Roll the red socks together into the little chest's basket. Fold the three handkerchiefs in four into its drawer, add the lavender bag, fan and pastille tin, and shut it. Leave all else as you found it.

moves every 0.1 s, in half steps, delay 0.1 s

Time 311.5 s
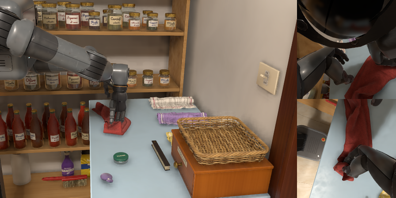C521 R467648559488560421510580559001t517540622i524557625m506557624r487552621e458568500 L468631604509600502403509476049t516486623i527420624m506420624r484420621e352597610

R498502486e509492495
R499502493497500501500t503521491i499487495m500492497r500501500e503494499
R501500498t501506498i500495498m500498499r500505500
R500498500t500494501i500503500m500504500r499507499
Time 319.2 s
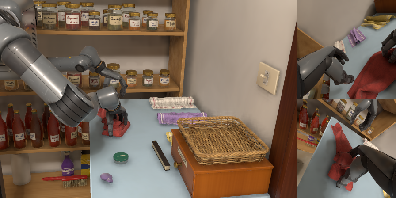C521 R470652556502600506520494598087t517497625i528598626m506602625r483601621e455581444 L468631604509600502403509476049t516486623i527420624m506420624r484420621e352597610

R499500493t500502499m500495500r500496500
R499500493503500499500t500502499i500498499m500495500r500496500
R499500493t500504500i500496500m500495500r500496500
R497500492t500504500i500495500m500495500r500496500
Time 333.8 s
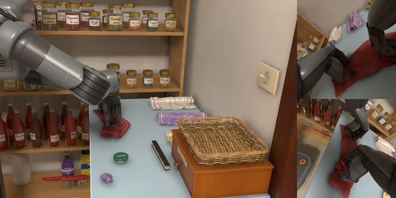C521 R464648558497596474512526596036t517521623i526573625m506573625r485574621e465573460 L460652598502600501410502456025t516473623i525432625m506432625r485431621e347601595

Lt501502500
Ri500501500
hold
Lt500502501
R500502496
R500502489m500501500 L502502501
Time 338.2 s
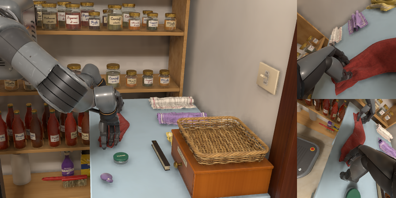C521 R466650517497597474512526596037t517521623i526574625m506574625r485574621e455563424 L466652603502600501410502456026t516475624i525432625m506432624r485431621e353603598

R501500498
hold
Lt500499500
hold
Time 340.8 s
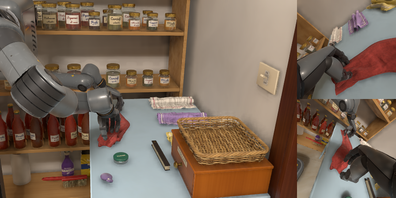C521 R467641522502600508515491599036t517520623i526573625m506573624r485573621e445561413 L466652603502600501410502456026t517474624i525432625m506432624r485431621e353603598

R496524520t500504500i500497500m500499500 Lt501499500
R498524519500498500500t499500500i500499500m500499500r500499500
R498524514500498500500 L500504500
R498522510t500499500i500501500
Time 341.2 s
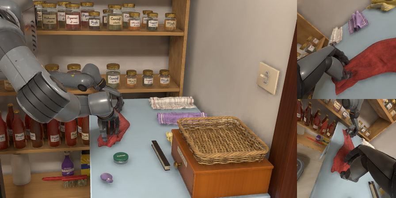C521 R466646526502600509513491599031t517523623i526570625m506572625r485572621e447566417 L466652603502600501410502456025t517474624i525432625m506432624r485431621e353603598

R499518506
R500518500
R500516500
R500516500
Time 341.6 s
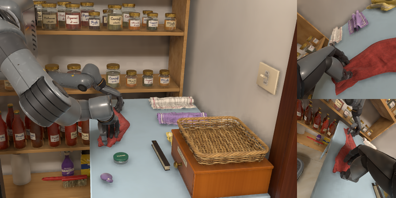C521 R466650527502600509512491599032t517523623i526571625m506571625r485572621e447569418 L466652603502600501410502456026t517474624i525432625m506432624r485431621e353603598

R500512500
R500508500
Lt500500499
R503504499
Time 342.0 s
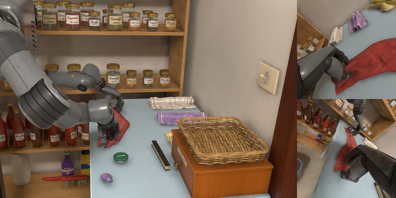C521 R466652527502600509512491599032t517522623i526571625m506571625r485572621e446570419 L466652603502600501410502456025t517474624i525432625m506432624r485431621e353603598

hold
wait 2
R501504503i500498500m500499500r500499500 Li500502499r500502500
R502504505t500502500r500495500 Lt500496500i500504499m500501500r501506500
R503504508t501513498i499493499m500496499r501494500 Lt500492499i500506499m500502500
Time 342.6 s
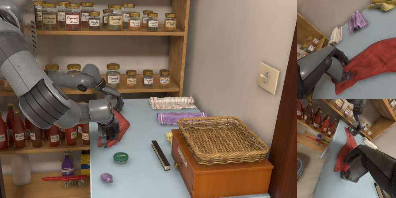C521 R466652527502600509512491599032t517521623i526570625m506571625r485571621e446571419 L466652603502600501410502456025t517475623i525433624m506432624r486432621e353603598

R502504510t501520495i499490497m500495498 Lt501490498i500506499
R502504510t502527492i499486496m500492498r500496500 Lm500502499r500503500
R502502505t502525490i499485495m500492498r500496500 Lt500498500i500501500m500502500r500503500
R500502504t502517494m500493499r500496500 Lt500502501
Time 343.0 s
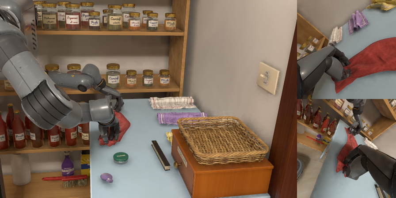C521 R466653529502600509512491599001t518543618i525559622m506564622r486565621e447572421 L466652603502600501410502456013t518466621i525439623m506434624r486438621e353603598

R500500504t502512495i499489497m500494499r500496500 Lt500503502i500499501m500500501
R500500504t502512495i499488496m500495499r500496500 Lr500502500
R500500504t502513494i499486496m500494499r500496500 Lm500501500
R500502504t502515493i499485495m500494498r500496500 Li500501500m500502500r500502500
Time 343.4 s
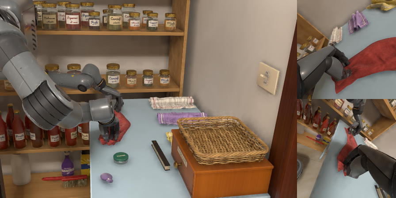C521 R466653530502600509512491599000t518546618i525559623m506559622r486560621e447572421 L466652603502600501410502456015t517468623i525438624m506435624r486440621e353603598

Rt503515493m500494498 Lr500502500
R501502503t503517492i499485494m500494498r500497500 Lt499502500
Rm500493498 Lm500501500
Ri499485494r500498500 Lr500501500
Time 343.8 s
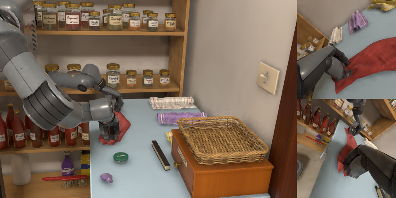C521 R466652531502600509512491599000t517546619i524557623m506558623r487556621e447572422 L466652603502600501410502456014t517468623i525439624m506437624r486442621e353603598

hold
Rt503518491i499485494m500493497r500499500
Rr500499500
Ri499485494
Rr500499500
Rt504519491i499485494m500493497
hold
Ri499484493m500492497r500499500
hold
R500502500497500501500t504520490
R502498501495500502500r500499500
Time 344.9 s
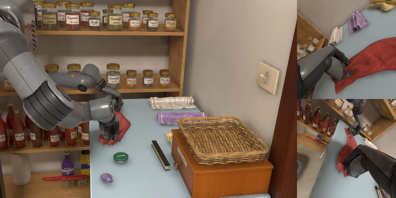C521 R466652531502600509512491599000t517545620i524556624m506557624r487553621e447572422 L466652603502600501410502456014t517468623i525439624m506437624r487443621e353603598

R501492503493500501500
R501486507488500501500
R500482509484500502500i499483493
R500482509481500503500m500491496
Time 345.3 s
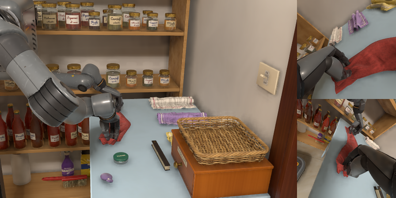C521 R466650531501600502512498599000t517546620i524556624m506557624r487552621e450571423 L466652603502600501410502456014t517468623i525439624m506437624r487443621e353603598

R500486511479500502500
R501490512479500504500e536484538
R502494514477500503500t504521490r500499500
R503494517475500502500
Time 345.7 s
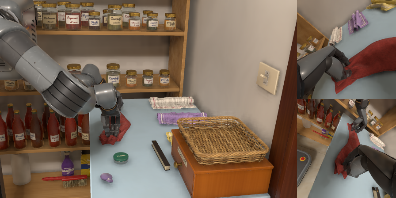C521 R466648533499599486512514598000t517545620i524556624m506557624r487552621e456568430 L466652603502600501410502456014t517468623i525439624m506437624r487443621e353603598

R501496518472502503500
R502496521470502504500m500490496
R504496521470500504500i499483493
R504496521468500503500
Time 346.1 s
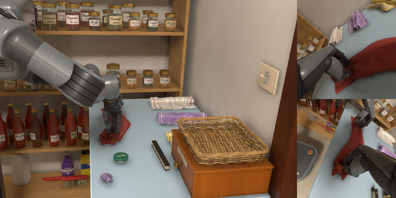C521 R467647536496594466511535593000t517546620i524556624m506557624r487551621e464566442 L466652603502600501410502456014t517468623i525439624m506437624r487443621e353603598

R502498521468500503500t504521489r500499500
R501498522470500504500t504522489i499483492
R502498521470500504500
R503500519472500503500
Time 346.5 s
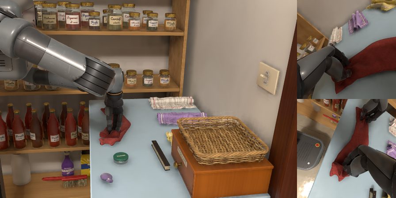C521 R467646539493583445510556583000t517546620i524555624m506557624r487550621e469565458 L466652603502600501410502456014t517468623i525439624m506437624r487443621e353603598

R502502516477500503500m500489495
R501500513481500503500i499483492
R501500512484500502500
hold
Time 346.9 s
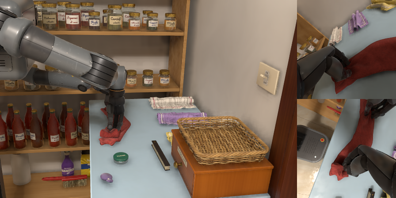C521 R467646542492572431508569572000t517546621i524555624m506557625r487550621e469565471 L466652603502600501410502456014t517468623i525439624m506437624r487443621e353603598

hold
hold
hold
hold
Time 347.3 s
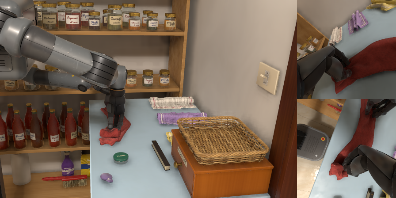C521 R468646542492571430508571570000t517546621i524555624m506557625r487550621e469565474 L466652603502600501410502456014t517469623i525439624m506437624r487443621e353603598

R499504506498500499500
R500506511496500500500
R502508516493500501500
R502510521493500501500
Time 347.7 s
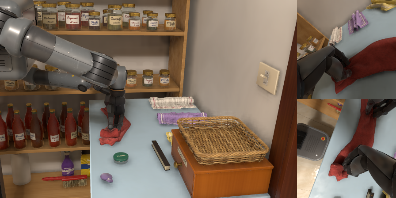C521 R468647544492569428508572569000t517546621i524555624m506557625r487550621e469565476 L466652603502600501410502456014t517468623i525439624m506437624r487443621e353603598

R504512521494500499500
R504510521494500499500r500499500
R503508517496500500500
R501506513496500500500
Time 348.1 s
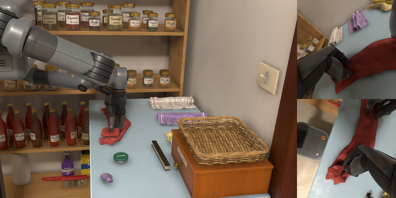C521 R468649548491565425508576565000t517546621i524555624m506557625r487550621e466566484 L466652603502600501410502456014t517469623i525439624m506437624r487443621e353603598

R500502509t503515493i499488495m500492497r500502500
R501498507502500501500t501501500i500497499m500498499r499506500
R502496505t500487503i501507501m500505500r499509500
R500496504503500499500t500489503i500504501m500502500
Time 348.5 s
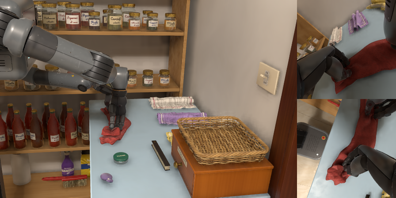C521 R469649550491565424508576564000t516545621i524555624m506557625r487553621e465567487 L466652603502600501410502456014t517468623i525439624m506437624r487443621e353603598

R500494504t500484502i501509500m500508500r499508500
R500492504503500499500t500495501i500502500m500504500r500504500
R500492504t500493500i501506500m500509500r499507500
R502492505503500499500t500499500i500502500m500505500r500503500e504490500
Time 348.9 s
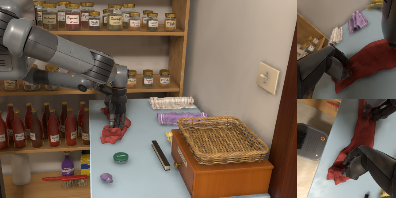C521 R469647551491566425508575566014t517531624i525561625m506562624r486561621e466566487 L466652603502600501410502456014t517469623i525439624m506437624r487443621e353603598

R500486509506500501500t500493500i501507500m500507500r499508500
R501478512509500500500t500498500i500502500m500501500r500502500
R502472516512500499500t500494500i501506500m500504500r499506500
R502470516516500498500t500498500i500502500m500501500r500502500
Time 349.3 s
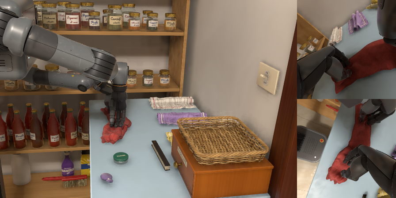C521 R469644553492570429509572569024t517527624i525567625m506568624r486567621e467564486 L466652603502600501410502456014t517469623i525439624m506437624r487443621e353603598

R501472513519500497500t500496500i500504500m500503500r500504500
R501480507519500497500
R501490498521500498500
R500496489521500498500
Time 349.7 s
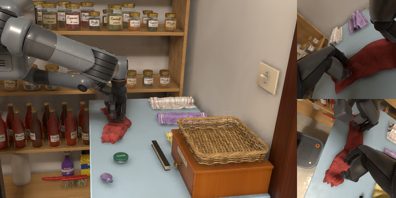C521 R469639556493579439510561579031t517523624i526570625m506571624r485571621e469563480 L466652603502600501410502456014t517469623i525439624m506437624r487443621e353603598

R499500478523500497500
R499502469525500498500
R498502460528500497500
R498502455528498497500
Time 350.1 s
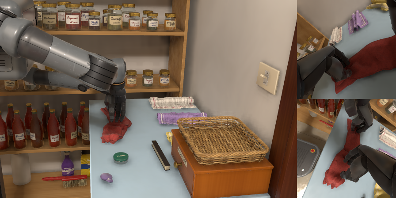C521 R469639551495589455511546588032t517523624i526571625m506571624r485571621e470564466 L466652603502600501410502456014t517469623i525439624m506437624r487443621e353603598

R496504450528498497500
R496504446529500498500e473502398
R497504444529500498500e466498399
R497506442529500498500e456500402
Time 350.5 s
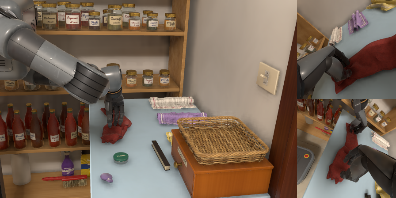C521 R468640541497597475512525596032t517523624i526571625m506571624r485571621e465566445 L466652603502600501410502456014t517469623i525439624m506437624r487443621e353603598

R496506441528500497500e451496408
R497506444526500496500
R497506448523500497500
R495504452521500498500
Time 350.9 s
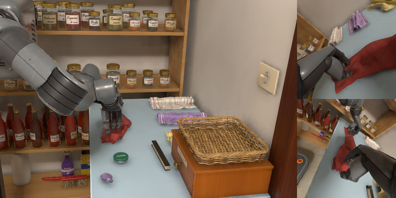C521 R467641530500600496512504599032t517523624i526571625m506571624r485571621e455565425 L466652603502600501410502456014t517468623i525439624m506437624r487443621e353603598

R497504457516500498500
R498506466514500498500
R500504480
hold
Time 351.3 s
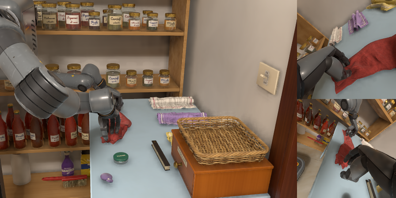C521 R467642522502600508512492599032t517523624i526571625m506571624r485571621e446562414 L466652603502600501410502456014t517468623i525439624m506437624r487443621e353603598

hold
hold
hold
R499502513t500499500
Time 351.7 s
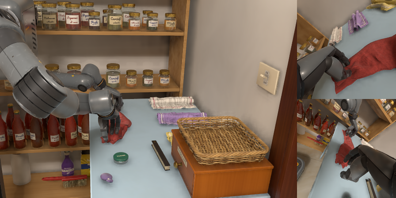C521 R467642522502600508512492599032t517523624i526571625m506571624r485571621e446561414 L466652603502600501410502456014t517469623i525439624m506437624r487443621e353603598

R500502524499498502500i500501500r500501500
R502504536497498501500
R502506540496498500500m500501500
R500506544
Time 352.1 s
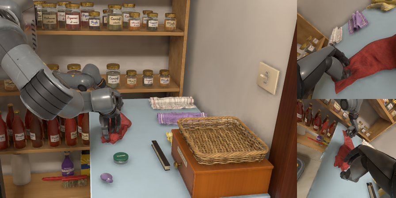C521 R467643527501600507511493599033t516522624i526572625m506571624r485572621e448564417 L466652603502600501410502456014t517469623i525439624m506437624r487443621e353603598

R500506544496500500500t500499500i500501500
R501508542
R501508538497500501500r500501500
R501508527
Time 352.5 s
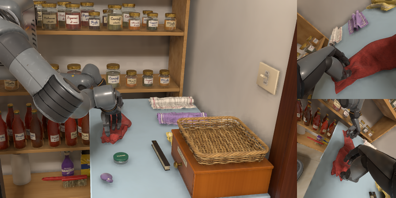C521 R467644535501600504511496599034t516522624i526572625m506572624r485572621e452569425 L466652603502600501410502456014t517469623i525439624m506437624r487443621e353603598

R499510517498498499500
R500512509
R500514504
R500518500
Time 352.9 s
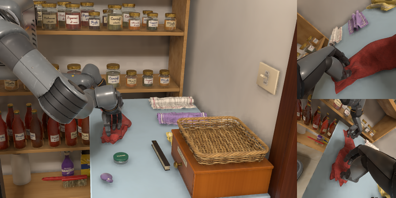C521 R467646539501600503510497599034t516521624i526573625m506572624r485573621e454572429 L466652603502600501410502456014t517469623i525439624m506437624r487443621e353603598

R499520497
R500518500
R500518500
R500514500
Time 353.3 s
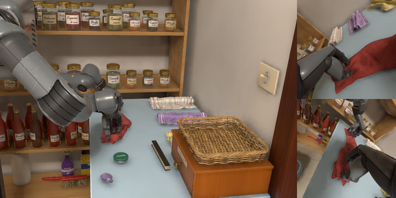C521 R467651539501600503510497599035t516521624i526573625m506572624r485573621e453574430 L466652603502600501410502456014t517469623i525439624m506437624r487443621e353603598

R500508500
R500504500
Rt501499500
hold
Rm500501500
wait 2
Rt501503500i500498500m500499500r500495500
Rt501512498i499493499m500497500r501494500
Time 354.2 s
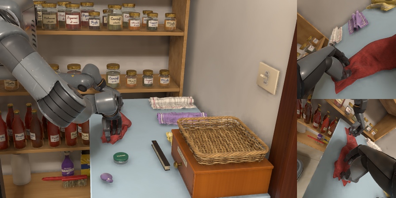C521 R467652540501600503510497599035t517521623i526572625m506573624r485573621e453575431 L466652603502600501410502456014t517469623i525439624m506437624r487443621e353603598

Rt502521495i499489497m500494498
Rt502521494i499488497m500494498r500496500
Rt502518494i499489497m500493498r500496500
Rt501507498i500494499m500496500r500496500
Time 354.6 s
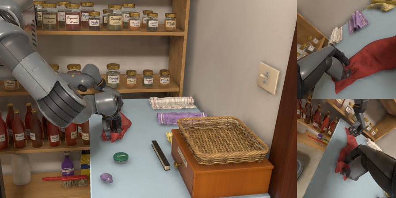C521 R467652539501600503510497599010t518538620i525563623m506567623r486567621e453575431 L466652603502600501410502456014t517469623i525439624m506437624r487443621e353603598

Rt501508498i499493499m500495500r500496500
R502502501t500507498r500497500
Rt501510496i499491497m500495499r500497500
Rt500505499i500494499m500496500r500496500
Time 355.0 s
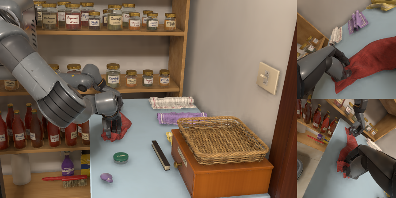C521 R467652540501600503510497599004t518541620i525560623m506563623r486562621e453575431 L466652603502600501410502456014t517469623i525439624m506437624r487443621e353603598

hold
R501502498t501511496i499491497m500495499
Rt502516494i499488496m500493498r500498500
Rt502519492i499486495m500492498r500498500
Rt502520491i499485494m500492497
Rt502521490i499484494m500491497r500498500
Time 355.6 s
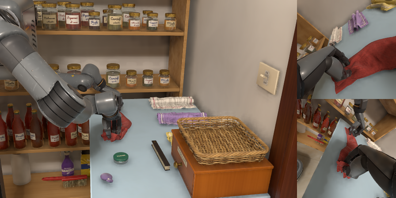C521 R467652540501600503510497599002t518542621i525560624m506561624r487557621e453575431 L466652603502600501410502456014t517469623i525439624m506437624r487443621e353603598

hold
Ri499483494
Rt502522489m500491496r500499500
Rm500490496r500498500
Rt503523489i499483493
hold
Ri499482493
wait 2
R500498500496500500500m500490496
R500494500493500501500r500499500
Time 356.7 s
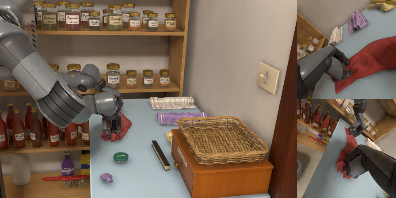C521 R467652540501600503510497599002t518541621i525559625m506560624r487554621e453575431 L466652603502600501410502456014t517469623i525439624m506437624r487443621e353603598

R500488500488500501500t503524489
R499482502486502502500
R499478502486502502500m500490496
R499480502487500501500i498481492r500499500
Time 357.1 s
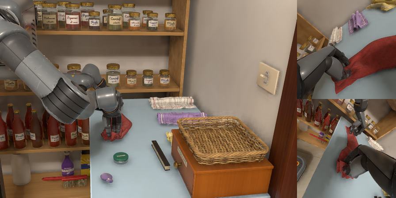C521 R467650539500600497510503599001t518541621i525559625m506560624r487553621e455573433 L466652603502600501410502456014t517469623i525439624m506437624r487443621e353603598

R500482500487498501500t503525488m500489496
R500488500490500502500
R500492500495500502500
Ri498480492m500489495
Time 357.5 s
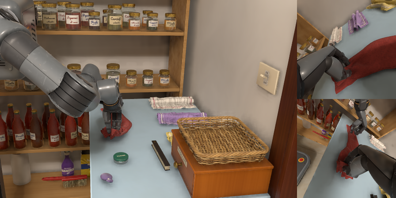C521 R467646539499599487510513599001t518541622i525559625m506559625r487552621e459570435 L466652603502600501410502456014t517469623i525439624m506437624r487443621e353603598

R500500500
hold
Rt503526487r500499500
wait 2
R501496503498500499500
R501492503494500499500
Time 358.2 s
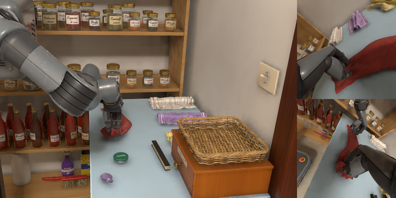C521 R467646539498599486510514599001t518541622i525558625m506559625r487552621e459570436 L466652603502600501410502456014t517469623i525439624m506437624r487443621e353603598

R500486504491500500500
R501482507488500501500e521482522
R501480512487498501500
R501482512484498502500m500489495
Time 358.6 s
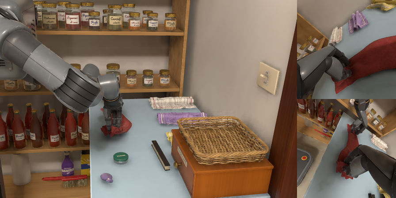C521 R467643539498598480510520598001t518541622i525558625m506559625r487552621e462568439 L466652603502600501410502456014t517469623i525439624m506437624r487443621e353603598

R500486511481500503500
R499490513482500501500
R500494515482498501500
R501498518481498503500
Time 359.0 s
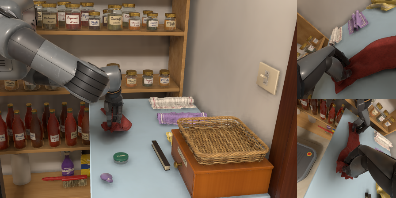C521 R467640541498595469509531595001t518541622i525558625m506559625r487552621e466565446 L466652603502600501410502456014t517469623i525439624m506437624r487443621e353603598

R503500523479498502500
R503502528478500501500
R501504531477500503500m500489495
R501504533477498503500
